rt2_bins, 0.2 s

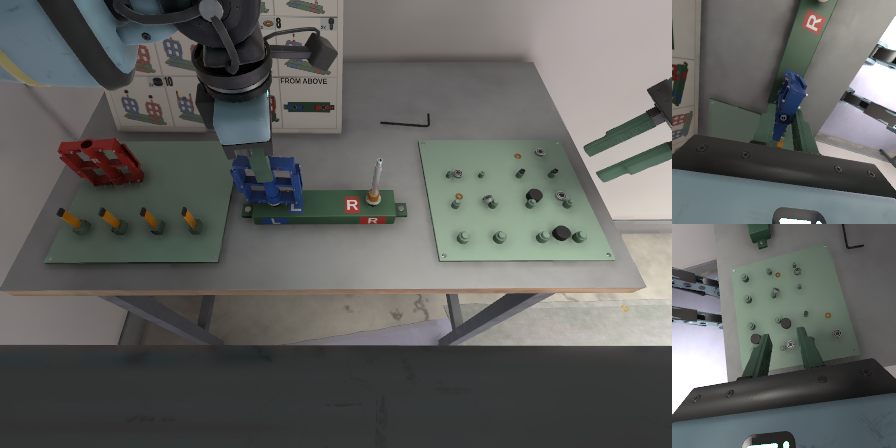R 492 -369 93, 0 62 -79, 100 1 1, 36. L 468 95 113, 0 1 -100, -99 -14 0, 23. Base. Head 0 60. Camera 191 0 437, 50 0 -87, 0 -100 0

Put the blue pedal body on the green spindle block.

0 128 128 128 128 128 128 172 128 128 128 128 128 128 178 128 128 128 128 128
